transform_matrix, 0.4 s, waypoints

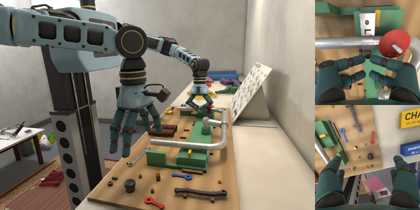R 397 -376 164, -1 0 -100, -26 -96 0, 112, tips 19 -66 131, 19 66 131, -19 66 131, -19 -66 131. L 488 149 72, -1 -12 -99, 100 -5 0, 7, tips 19 12 109, 19 -12 109, -19 -11 109, -19 11 109. Base. Camera 585 -776 364, -31 91 -26, 95 30 -6
right matrix: 0.965 -0.263 -0.007 0.397 -0.263 -0.965 0.002 -0.376 -0.007 0.000 -1.000 0.164; gripper: 0.112; thumb: 0.019 -0.066 0.131; index: 0.019 0.066 0.131; middle: -0.019 0.066 0.131; ring: -0.019 -0.066 0.131
left matrix: 0.048 0.999 -0.006 0.488 0.991 -0.048 -0.122 0.149 -0.122 0.000 -0.992 0.072; gripper: 0.007; thumb: 0.019 0.012 0.109; index: 0.019 -0.012 0.109; middle: -0.019 -0.011 0.109; ring: -0.019 0.011 0.109
base: 0.000 0.000 0.000

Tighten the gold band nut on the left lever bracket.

right matrix: 0.965 -0.263 -0.007 0.397 -0.263 -0.965 0.002 -0.377 -0.007 0.000 -1.000 0.165
left matrix: 0.047 0.999 -0.006 0.488 0.991 -0.047 -0.123 0.149 -0.123 0.000 -0.992 0.072; gripper: 0.000; thumb: 0.019 0.007 0.109; index: 0.019 -0.007 0.109; middle: -0.019 -0.007 0.110; ring: -0.019 0.007 0.110
